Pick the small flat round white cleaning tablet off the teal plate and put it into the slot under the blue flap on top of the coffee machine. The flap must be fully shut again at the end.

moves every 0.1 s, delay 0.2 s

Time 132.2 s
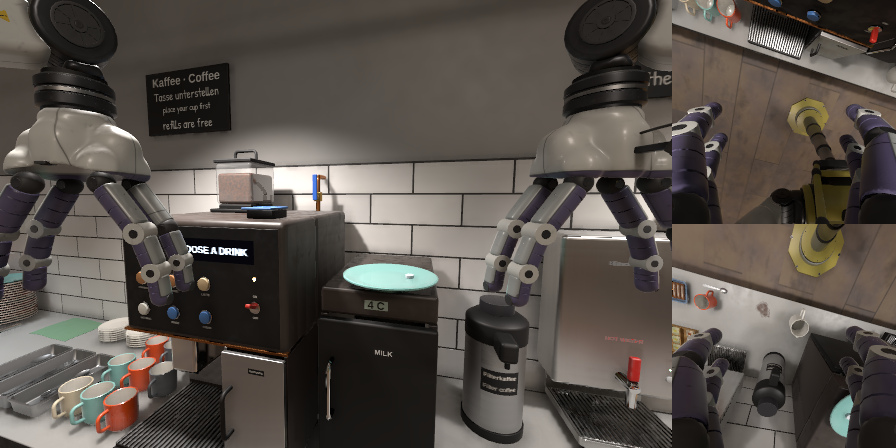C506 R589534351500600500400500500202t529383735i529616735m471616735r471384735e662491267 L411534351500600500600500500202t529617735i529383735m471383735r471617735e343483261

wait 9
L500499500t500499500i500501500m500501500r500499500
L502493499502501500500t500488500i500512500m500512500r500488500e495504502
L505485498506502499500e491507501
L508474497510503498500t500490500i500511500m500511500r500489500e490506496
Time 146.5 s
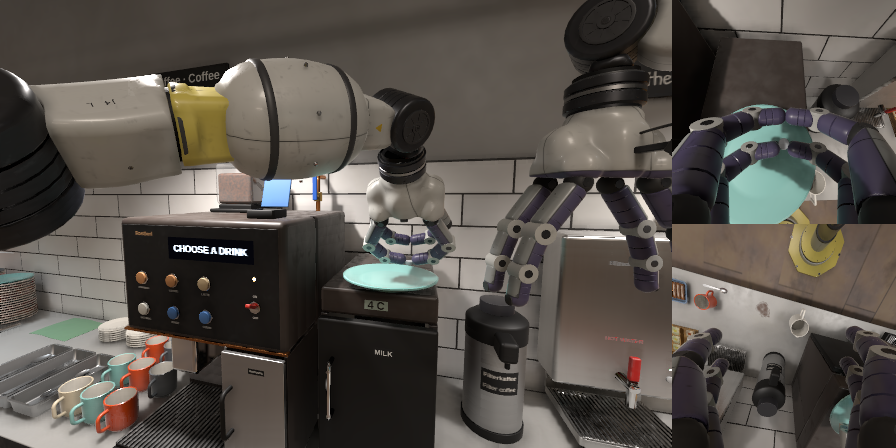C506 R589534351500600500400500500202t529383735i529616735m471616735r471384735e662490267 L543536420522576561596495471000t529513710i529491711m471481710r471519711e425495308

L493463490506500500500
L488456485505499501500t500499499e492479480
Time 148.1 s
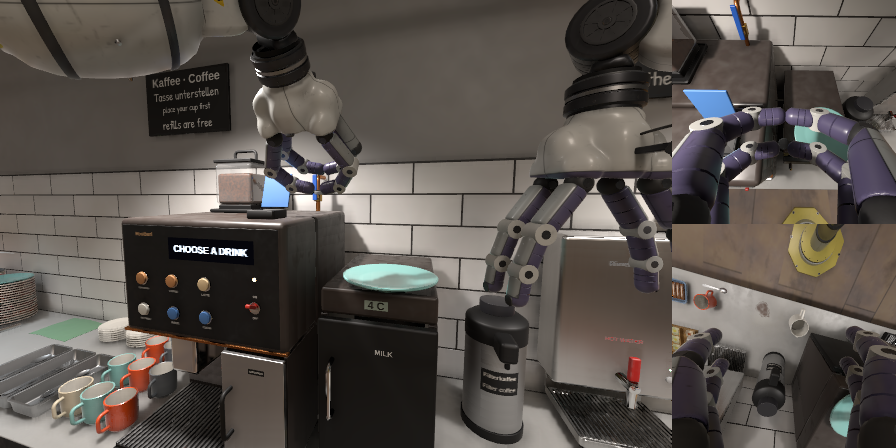C506 R589534351500600500400500500202t529383735i529616735m471616735r471384735e662491267 L488495410520568571596500472000t529513710i529491710m471481710r471519711e383481289

L463502514497499501500e486508503
L468504516496499501500i500501499e493508506
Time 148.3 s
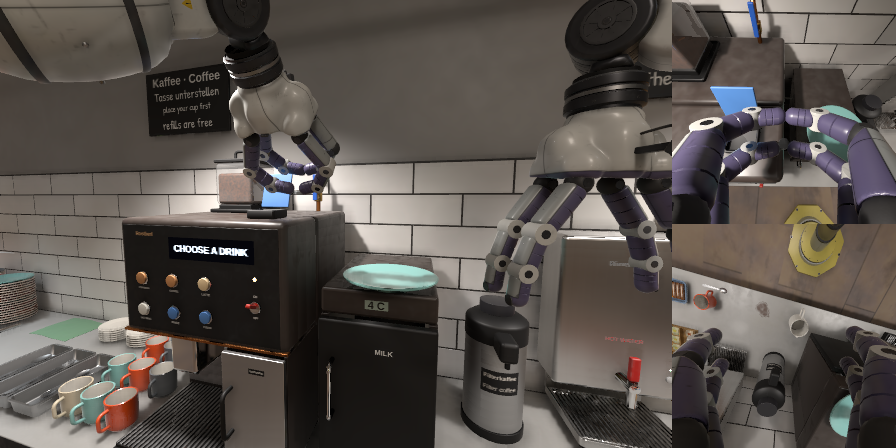C506 R589534351500600500400500500202t529383735i529616735m471616735r471384735e662491267 L477495412520569570596500472000t529513710i529491710m471481710r471519711e376483288

L471505517496499502500e497507508
L475507517497499502500e498506507
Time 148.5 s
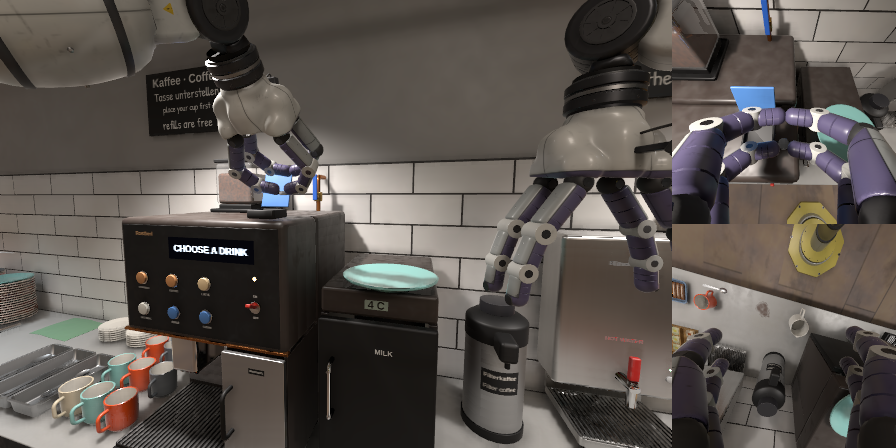C506 R589534351500600500400500500202t529383735i529616735m471616735r471384735e662491267 L470496415520571568596500472000t529513710i529491710m471481710r471519711e371485289

L481509513497499501500i500502499
L490511508
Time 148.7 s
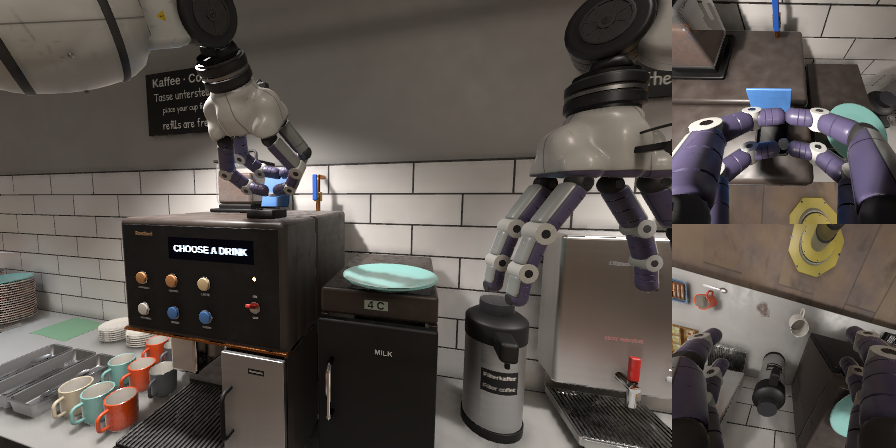C506 R589534351500600500400500500202t529383735i529616735m471616735r471384735e662491267 L463497419519573566596500472000t529513710i529490710m471481710r471519711e370487291

L497512505
L500512503
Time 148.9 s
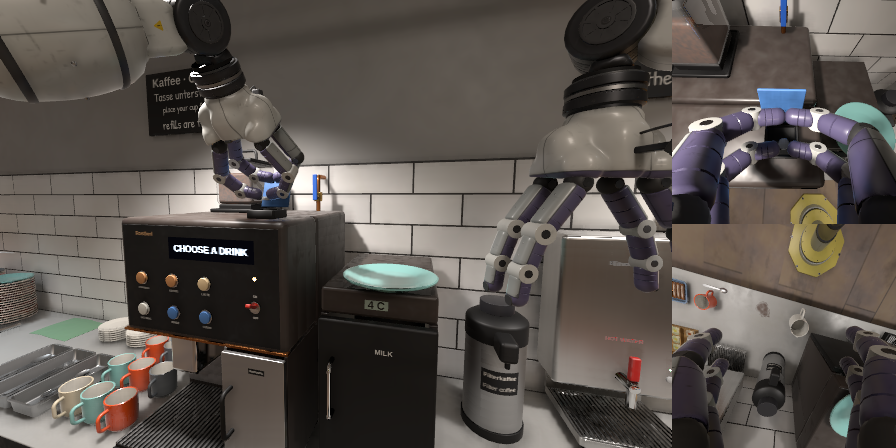C506 R589534351500600500400500500202t529383735i529616735m471616735r471384735e662490267 L460499421519574564596499473000t529513710i529490710m471481710r471519711e369488292

L500510501
L500506500
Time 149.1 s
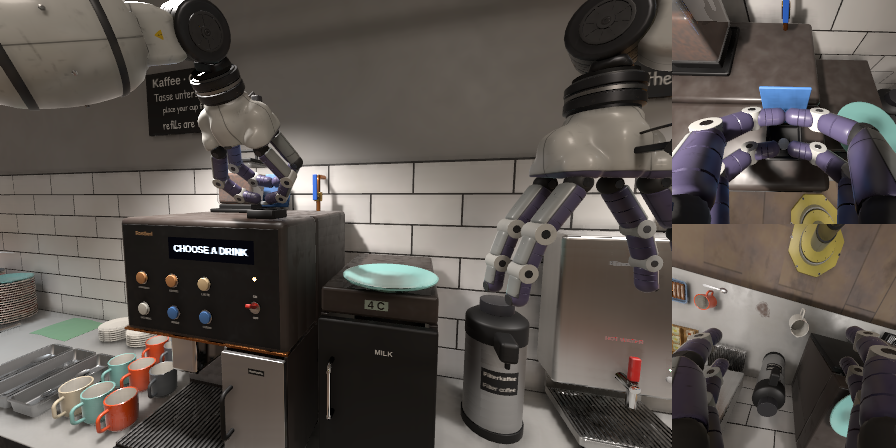C506 R589534351500600500400500500202t529383735i529616735m471616735r471384735e662490267 L459502422519574564596499473000t529513710i529490710m471481710r471519711e368489293

hold
hold
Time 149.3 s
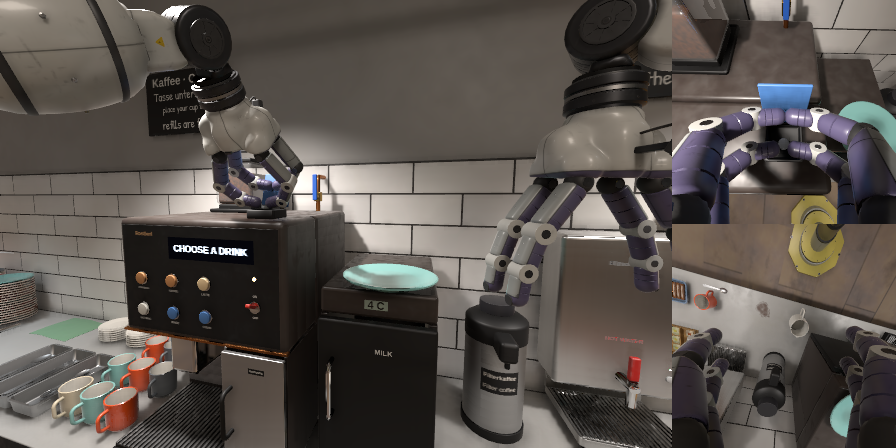C506 R589534351500600500400500500202t529383735i529616735m471616735r471384735e662491267 L459504422518574565596500473000t529513710i529490710m471481710r471519711e367490293

L500500500
Li500503499
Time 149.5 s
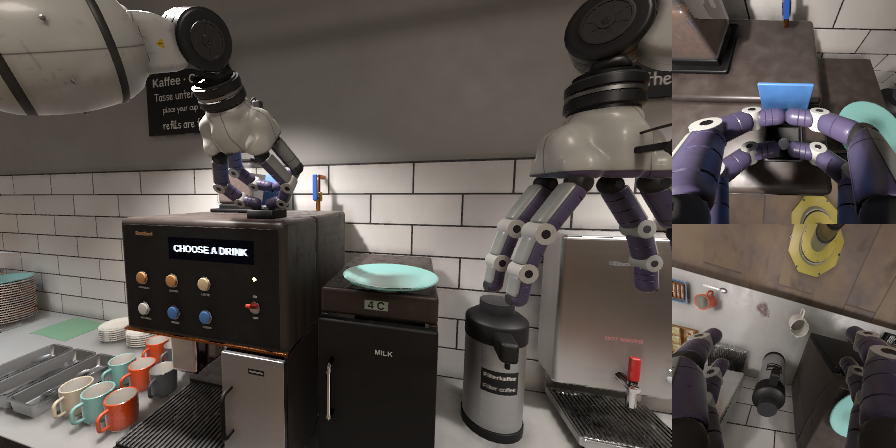C506 R589534351500600500400500500202t529383735i529616735m471616735r471384735e662490267 L459504422518574565596500473000t529513710i529490710m471481710r471519711e367490293

Lt500500499i500501500r500498499
Lt500505500i500494500m500498500r500502499
Lt500511501i500486500m500494500r500506499
Lt500511501i500485500m500493500r500507500
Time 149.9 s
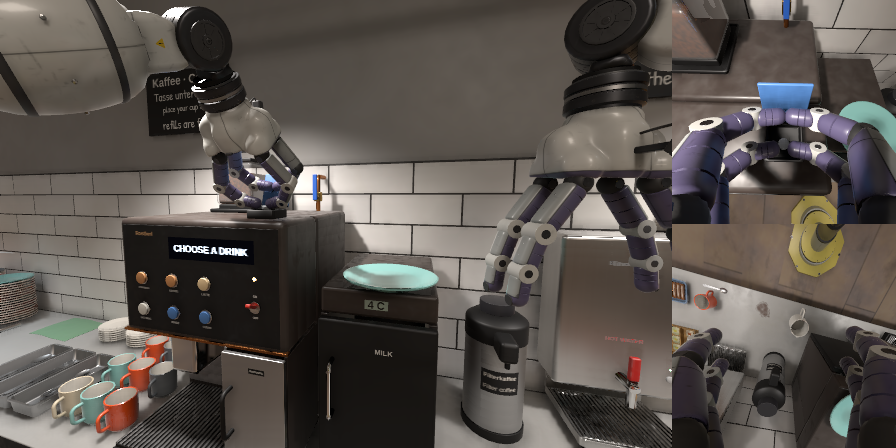C506 R589534351500600500400500500202t529383735i529616735m471616735r471384735e662490267 L459504422518574565596500473000t529513710i529490710m471481710r471519711e367490293

hold
hold
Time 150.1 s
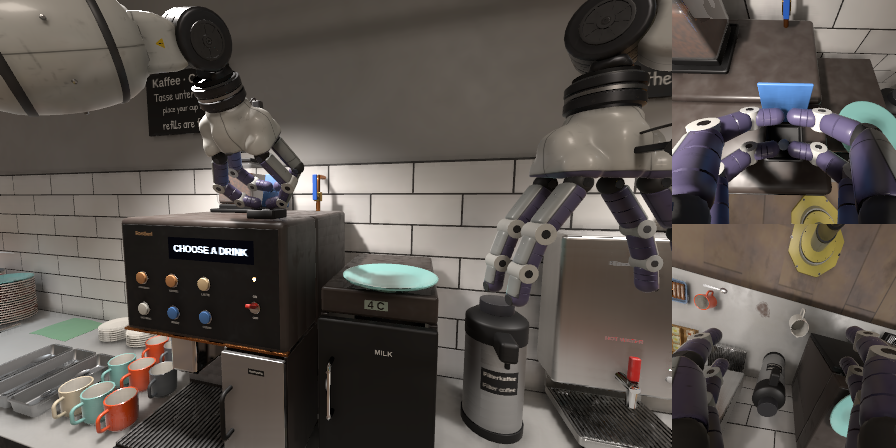C506 R589534351500600500400500500202t529383735i529616735m471616735r471384735e662490267 L459504422518574565596500473008t529519710i529485710m471479710r471520710e367490293

hold
hold
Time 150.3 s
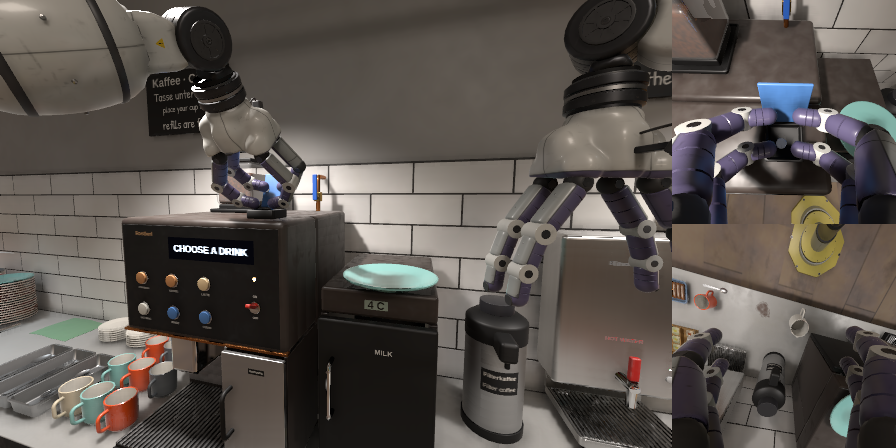C506 R589534351500600500400500500202t529383735i529616735m471616735r471384735e662490267 L459504422518574564596500473023t529525711i529476710m471475710r471525710e367490293

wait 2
L500492500502500500500
L500483501504500499500
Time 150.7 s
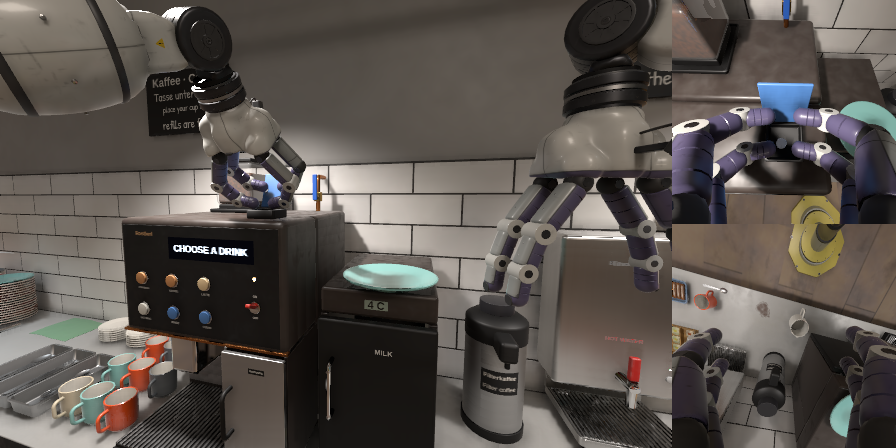C506 R589534351500600500400500500202t529383735i529616735m471616735r471384735e662490267 L459504422518574565596500473025t529526711i529475710m471474710r471525710e367490293

L501472502506500498500
L502464506508500498500
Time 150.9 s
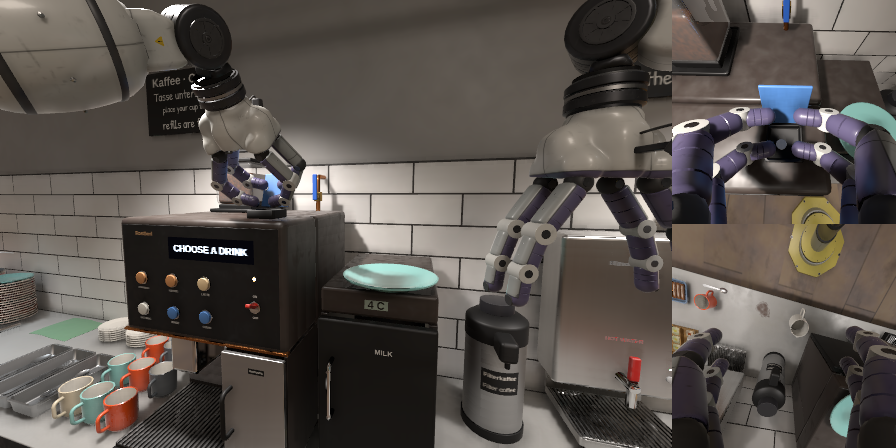C506 R589534351500600500400500500202t529383735i529616735m471616735r471384735e662490267 L459502422518573566596500473025t529526711i529475710m471474710r471525710e367490293

L505461516508500498500e514492498
L508461525507500498500
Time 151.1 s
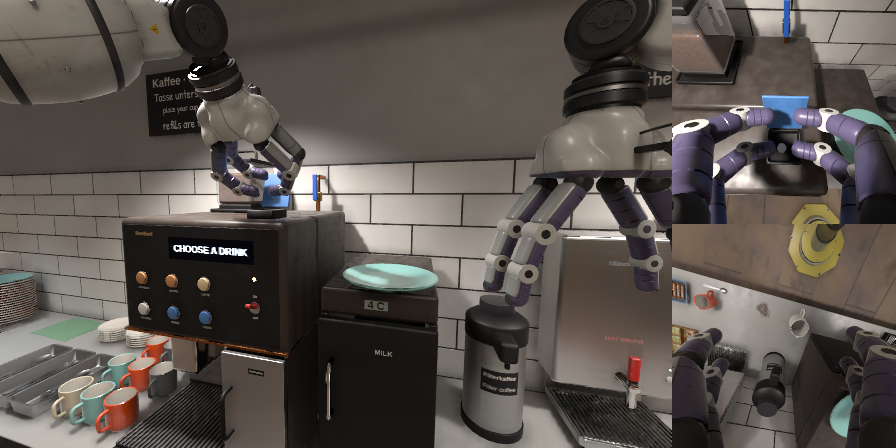C506 R589534351500600500400500500202t529383735i529616735m471616735r471384735e662491268 L459495424519569569596500473025t529526711i529475710m471474710r471525710e367489292

L511469534506500498500
L512481539505499499500
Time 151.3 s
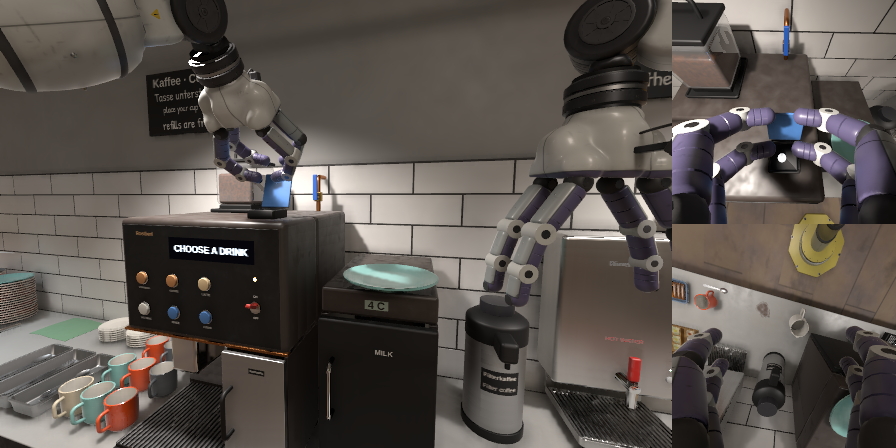C506 R589534351500600500400500500202t529383735i529616735m471616735r471384735e662490268 L461486428520566572596500473025t529526711i529475710m471474710r471525710e370487292

L510501537504499500500
L508515528
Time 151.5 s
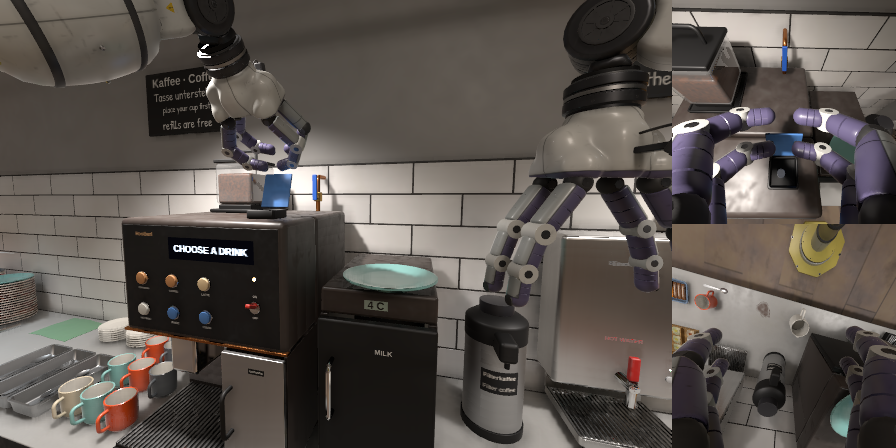C506 R589534351500600500400500500202t529383735i529616735m471616735r471384735e661490268 L463480435522564574596499472025t529526711i529475710m471474710r471526710e378487295

L502521507
L495517485
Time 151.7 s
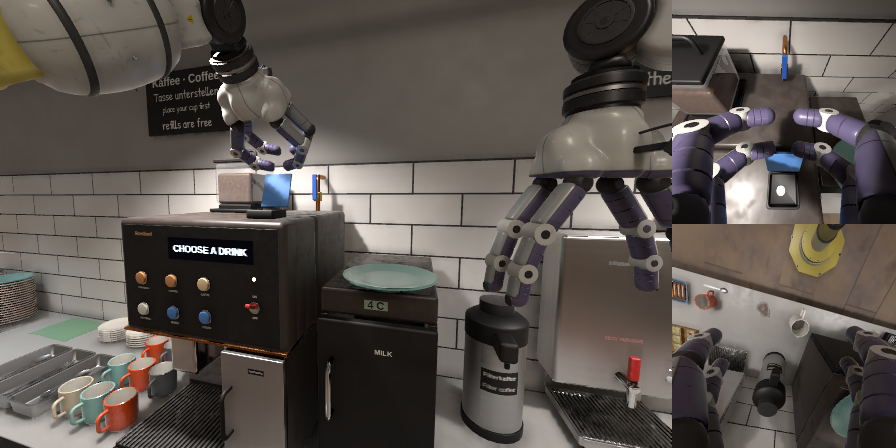C506 R589534351500600500400500500202t529383735i529616735m471616735r471384735e661490267 L465481442522564574596500472025t529526711i529475710m471474710r471526710e385488299

L490509467e458494478
L488505460e459493474
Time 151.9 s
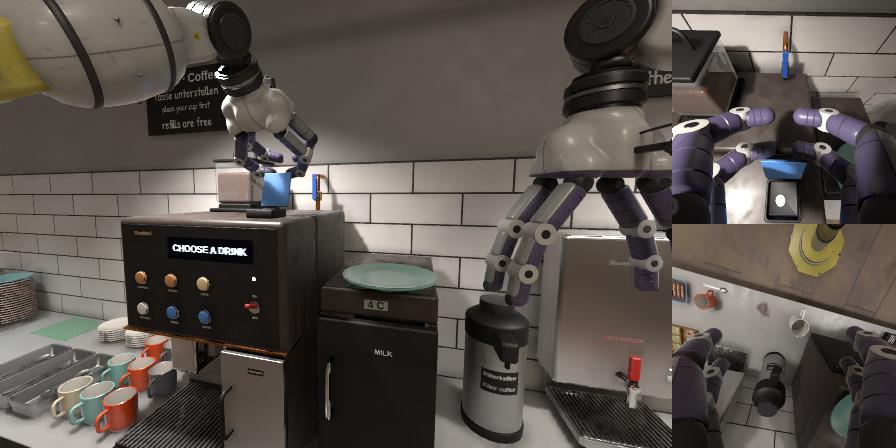C506 R589534351500600500400500500202t529383735i529616735m471616735r471384735e661490267 L465485443521563575596500473025t529526711i529475710m471474710r471526710e384490300

L489509461e464497477
L489517464
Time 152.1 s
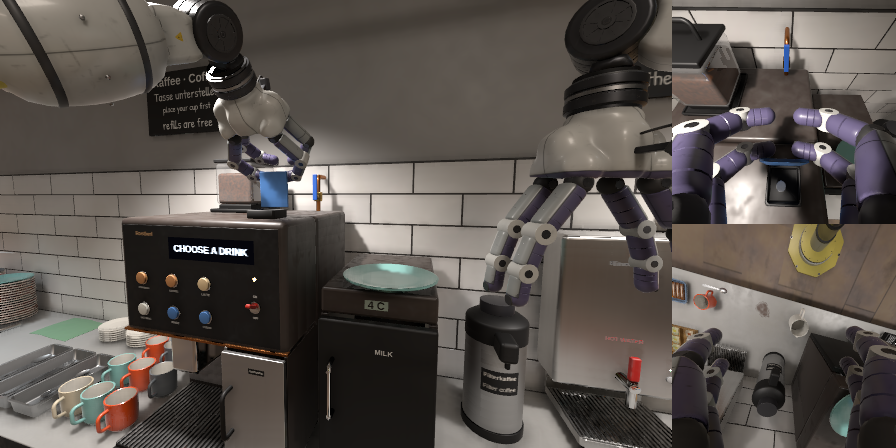C506 R589534351500600500400500500202t529383735i529616735m471616735r471384735e662491268 L463487436520560577597501474025t529526711i529475710m471474710r471526710e375489296

L491521472
L494523480
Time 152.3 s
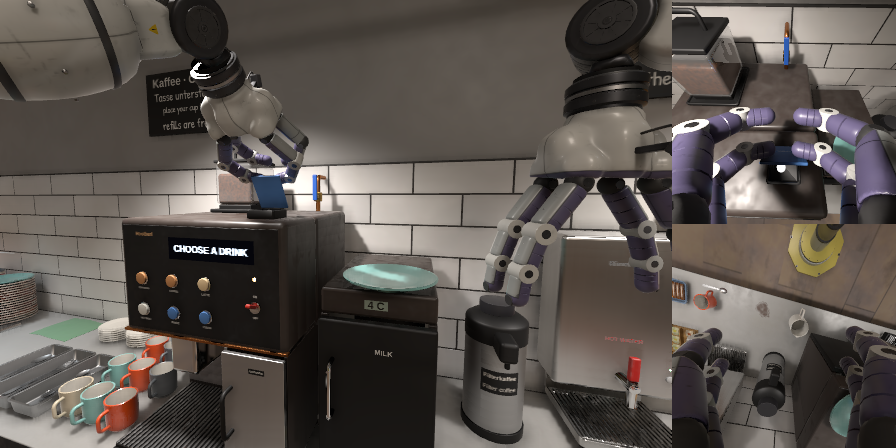C506 R589534351500600500400500500202t529383735i529616735m471616735r471384735e662491267 L461489427520560578597501474025t529526711i529475710m471474710r471526710e367487290

L497522487
L498519492
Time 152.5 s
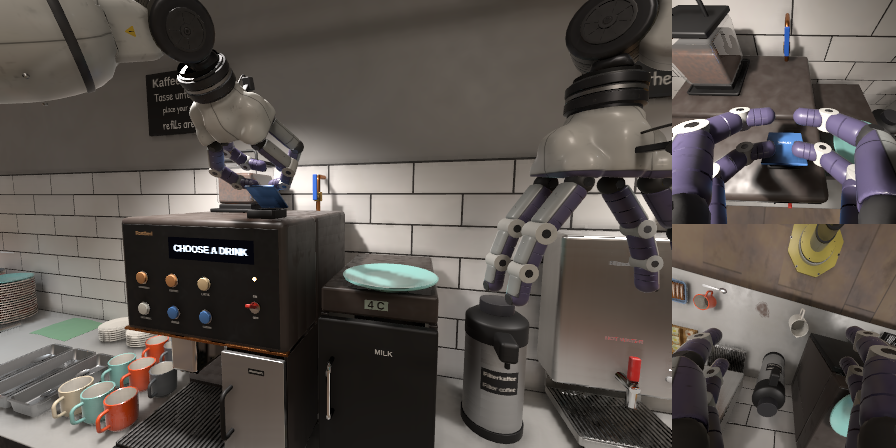C506 R589534351500600500400500500202t529383735i529616735m471616735r471384735e662491268 L459493422521560578597501474025t529526711i529475710m471474710r471526710e360488287

L499514496
L499511499
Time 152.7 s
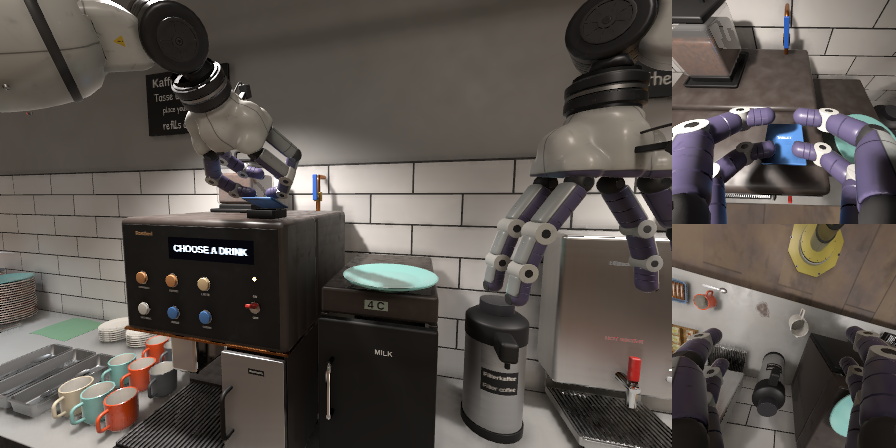C506 R589534351500600500400500500202t529383735i529616735m471616735r471384735e662491267 L458498419521560577596501474025t529526711i529475710m471474710r471526710e356489285

L500506500
hold
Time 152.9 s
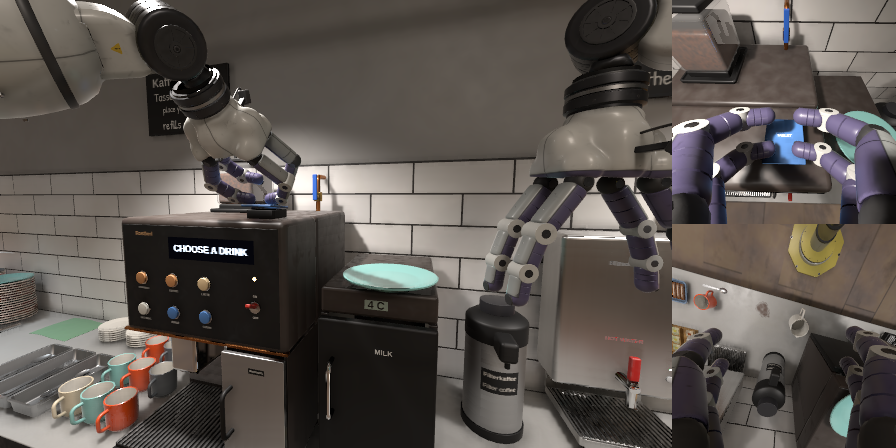C506 R589534351500600500400500500202t529383735i529616735m471616735r471384735e662491267 L458501418521561577596500473025t529526711i529475710m471474710r471526710e354490285

hold
L500493498t500505500i500494501m500494501r500506501
